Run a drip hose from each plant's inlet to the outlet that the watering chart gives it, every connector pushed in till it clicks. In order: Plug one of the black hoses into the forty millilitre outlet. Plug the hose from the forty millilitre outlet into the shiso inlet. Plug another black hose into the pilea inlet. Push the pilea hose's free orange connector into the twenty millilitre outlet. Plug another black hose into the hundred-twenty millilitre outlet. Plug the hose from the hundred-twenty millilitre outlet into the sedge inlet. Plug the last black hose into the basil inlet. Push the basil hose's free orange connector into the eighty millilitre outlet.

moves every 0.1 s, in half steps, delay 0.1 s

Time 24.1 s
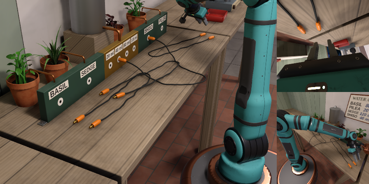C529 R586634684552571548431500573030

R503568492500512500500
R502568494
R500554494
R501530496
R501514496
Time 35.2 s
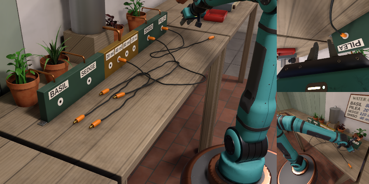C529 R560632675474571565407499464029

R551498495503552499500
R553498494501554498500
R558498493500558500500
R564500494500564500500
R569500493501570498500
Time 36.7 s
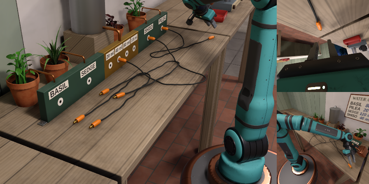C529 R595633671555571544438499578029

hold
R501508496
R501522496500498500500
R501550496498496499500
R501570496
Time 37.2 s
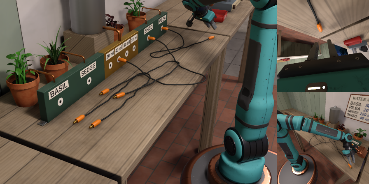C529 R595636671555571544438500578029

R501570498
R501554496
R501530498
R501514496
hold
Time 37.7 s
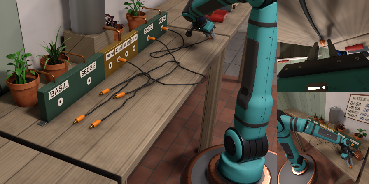C529 R596648671555571544437501577029

R501498498
R501498498502500501470
hold
hold
hold
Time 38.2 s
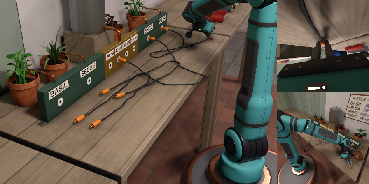C529 R596649671555571545437500577014

R501496498
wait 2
R501484498
R499466496
R495434492500496500500
R485412482500492500500
R461416456500478500500
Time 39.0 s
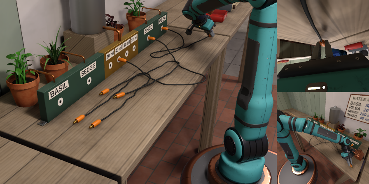C529 R595644671554571545436500577013

R434436429500466500500
R410466403500454500500
R395484391500446500500
R389496385500442500500
R387498382499440502500
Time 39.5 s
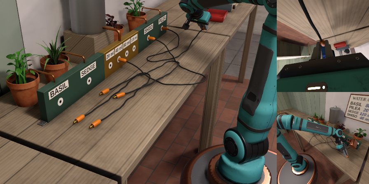C529 R580631656541570558418501558013

R386498382499442502500
R386498382499442504500
R384498381499440502500
R386498382497440501500
R384496379497440501500
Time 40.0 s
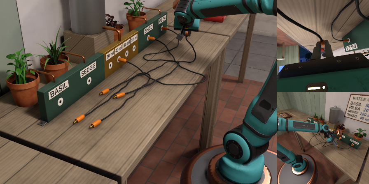C529 R554631629512570570401501516013

R384498381497440503500
R386498380499440504500
R386498380499440504500
R384496379497440501500
R384498379497440501500
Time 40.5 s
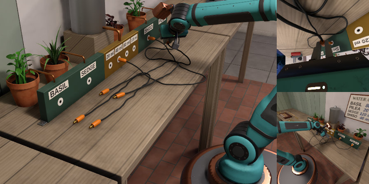C529 R529630603480570568404501471013

R384498379497440501500
R384498379497440501500
R384498379497440501500
R384498379497442501500
R391496384497444501500
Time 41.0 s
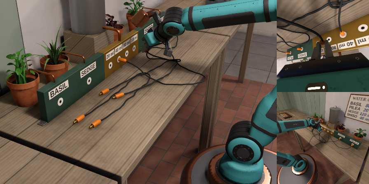C529 R503630576452571552427502431013

R404496395497450501500
R430498423497462501500
R458498453499476502500
R480498478
R493498491499496502500
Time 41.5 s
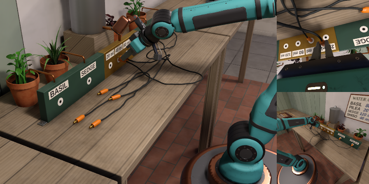C529 R484629556438571533454501411013

hold
hold
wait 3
R502500501
hold
hold
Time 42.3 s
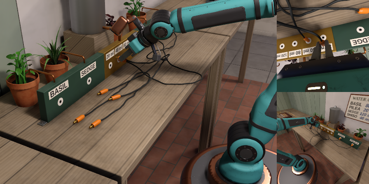C529 R483629555437570532456501410013

hold
R500504500
R495514502
R489532507
R482546508
R481546510
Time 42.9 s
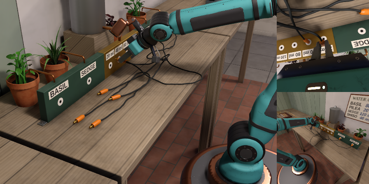C529 R482632555436570532456501410013

R479536510
R482516508
R481504510
R482498508
R487498508
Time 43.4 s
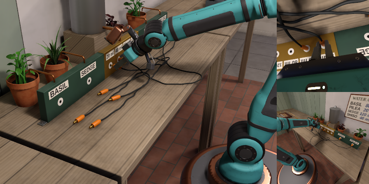C529 R477639558437571532456501410013

R492496504499500502500
hold
hold
hold
R492498505
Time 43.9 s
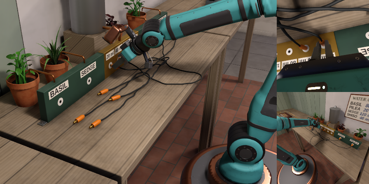C529 R476639558437571531456500410013

R487498508502500505500
R482498508
R479498510
R477498511502500505500
R476498513
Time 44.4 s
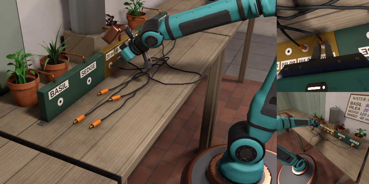C529 R475640559437571531456500410013

R474498514
R474498514
R477498511
hold
hold
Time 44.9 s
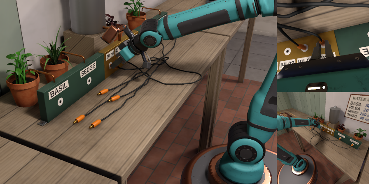C529 R474640559437571531456500410013

R477498511502502505500
R476498513501502504500
R476498513502500507500
R477498511505496510500
hold
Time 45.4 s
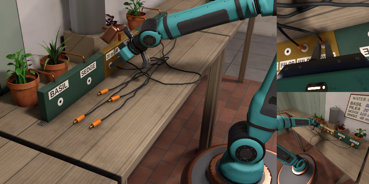C529 R474640559437572531455500410013

R477498511504500508500
hold
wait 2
R484498509501500504500
R490498505501500503500
R497498501499500502500
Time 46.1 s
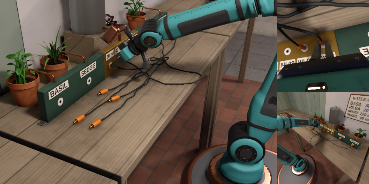C529 R474640559437571531456500410013

R503498499
R503498497
R503498499500500500500
hold
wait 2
R503498499500500500516
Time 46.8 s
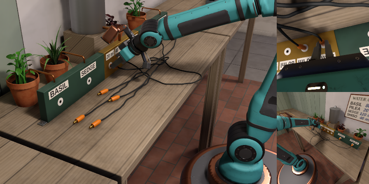C529 R474640559436571531456500410013

R500498500
hold
R500496500
hold
hold
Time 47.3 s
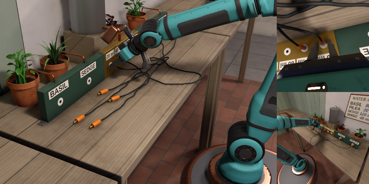C529 R474640559437571531456500410029

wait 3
R503498499
R508492496
R513482492500498500500
R526464482500494500500
R532452465500488500500
R529456438500472500500
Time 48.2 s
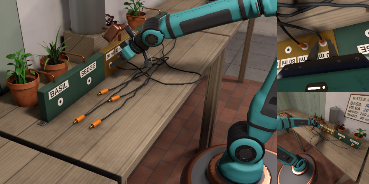C529 R475637558436571530457500410029

R515472412500454500500
R504490395500440500500
R496500388500434500500
R494504383499428502500
R491506378497424501500
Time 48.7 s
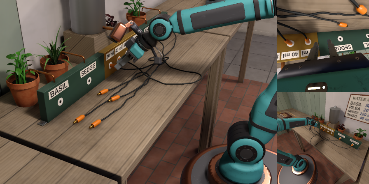C529 R479631539430571508489501401029

R494506376498424499500
R494504383498428499500
R497502408498444499500
R498502440497462501500
R501500468
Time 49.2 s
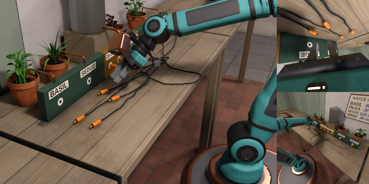C529 R477633514436571471542501409029

R500500487498492499500
hold
hold
hold
R504504499500488500500
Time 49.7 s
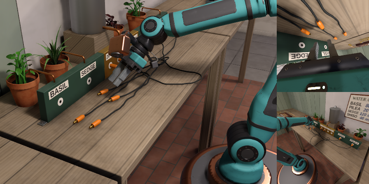C529 R477633510439571465550500413029

R505516498500478500500
R505542498500468500500
R506564496500466500500
R505568498500474500500
R503556497
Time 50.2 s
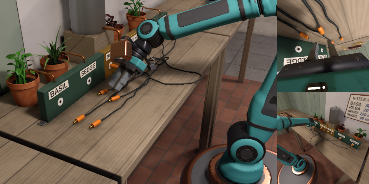C529 R478640510445571455563500423029

R503534499
R502518501
R502504501
hold
hold
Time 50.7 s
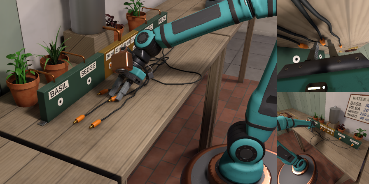C529 R478648509448571452568500427029

R502498501500500500470
hold
hold
hold
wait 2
R503486499
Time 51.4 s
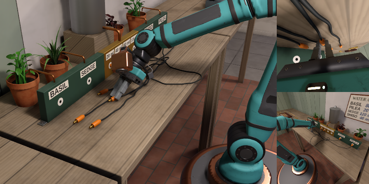C529 R478648510448571452568500427014

R502472501
R502440505499502502500
R507418515499506502500
R517418547500518500500
R526436580500530500500
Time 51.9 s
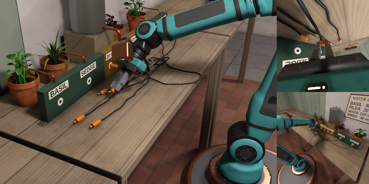C529 R478638511447570453566500425014

R535464615500544500500
R540482636502552501500
R547492647502556501500
R547494651503558499500
R549494652503558499500
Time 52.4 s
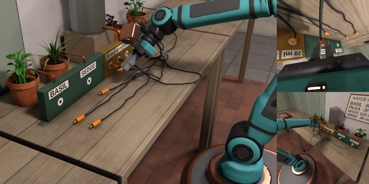C529 R487631539434570474536499407014

R546494653503558499500
R549496652502558501500
R549496652503558499500
R549496652503558499500
R547494651503558499500
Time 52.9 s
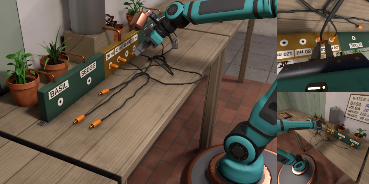C529 R497630573429570504493499400014

R544494642503554499500
R542494626503548499500
R531496590503536499500
R521498554502522501500
R509498522502510501500
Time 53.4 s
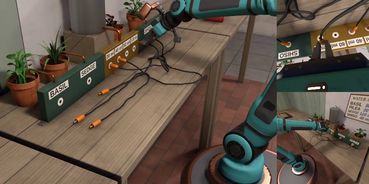C529 R506629600436571529458499409014

R504498508
hold
hold
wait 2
R500506500
R497514501
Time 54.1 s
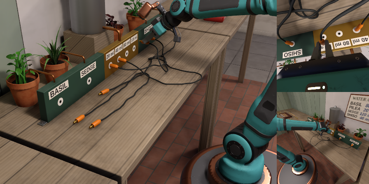C529 R506629602436570531456500410014

R490534505
R482546508
R479546510
R479534510501500498500
R482516508
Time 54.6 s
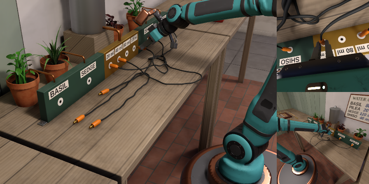C529 R503637604436571531456500410014

R480506508
R482498508
R487496506
R492496504
hold
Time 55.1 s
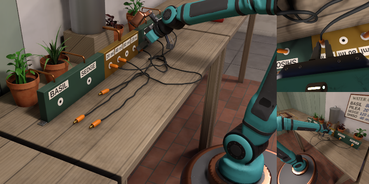C529 R499639605438572531456501410014

hold
hold
R492498505501502504500
R487500508502502505500
R482500508
R482500508502500505500
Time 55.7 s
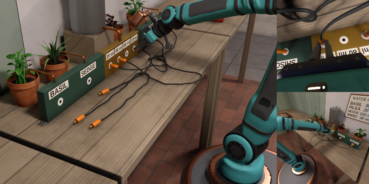C529 R498639606437571531455500410014

R479500510
R476500513
R476500513
R474500514
hold
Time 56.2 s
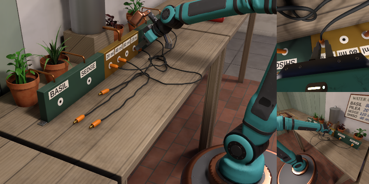C529 R497639606437572531456500410014

hold
R487500508
R492498505503500503500
R497498501
R503498499
R505498498501500503500
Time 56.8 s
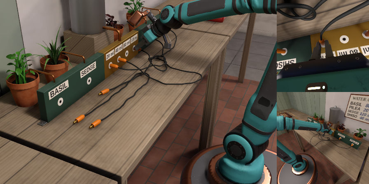C529 R497639606437571531456500410014

hold
R503498499500500500500
hold
hold
R503498499500500500516
hold
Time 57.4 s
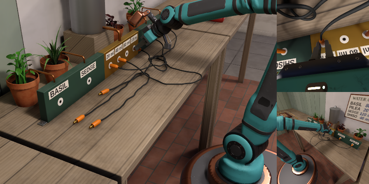C529 R497639606437571531456500410015

R505490498
R511482493
R520464480500498500500
R524452462500490500500
R507454428500474500500
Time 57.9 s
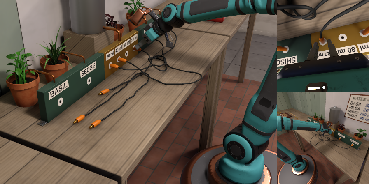C529 R499635604437571531456500410030

R479470399500458500500
R454490370500442500500
R437500356500432500500
R432504348500428500500
R431504345499426502500
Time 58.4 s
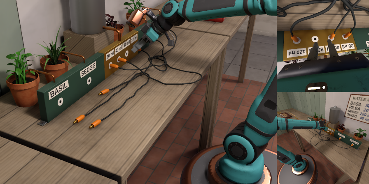C529 R492631579430571506493501400030

R431504343497426501500
R433504346497426501500
R433504346497426501500
R435504346497428501500
R438504354497430501500
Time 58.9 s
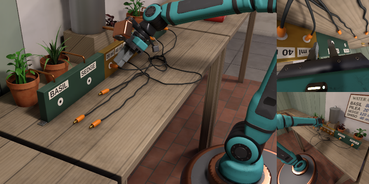C529 R477632545438571468547501412030

R446504368498438499500
R460502405498454499500
R475500440498470499500
R491498473
R498498489497494501500
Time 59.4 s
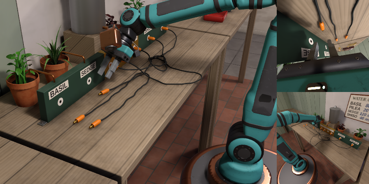C529 R467633522454572447576501435030

hold
hold
R500498500
hold
hold
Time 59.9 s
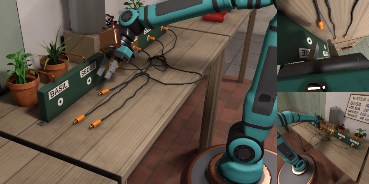C529 R467633522455571446577500436030

R504508499500502500500
R505522498500504500500
R507550498500506500500
R505570498500506500500
R504570499500506500500
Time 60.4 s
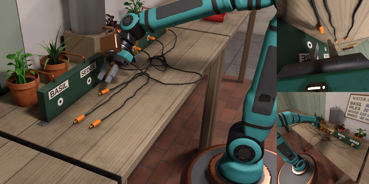C529 R467639521453571447575500434030

R503554499
R504530499
R502514501
R502504501
hold
